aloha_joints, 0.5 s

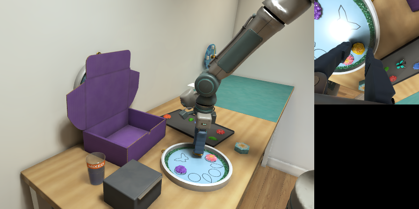R joints -8 24 121 -12 32 162, 495 36 862, 7 -10 -99, 57 -81 12, 41. Torso joints 110. Base. Camera 162 686 1292, 60 -71 -37, -75 -66 5
[-0.134, 0.412, 2.113, -0.203, 0.564, 2.835, 0.45, 0.110, 0.000, 0.000, 0.000]

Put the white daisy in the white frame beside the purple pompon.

[0.042, 0.491, 1.848, -0.159, 0.745, 2.782, 0.49, 0.110, 0.000, 0.000, 0.000]
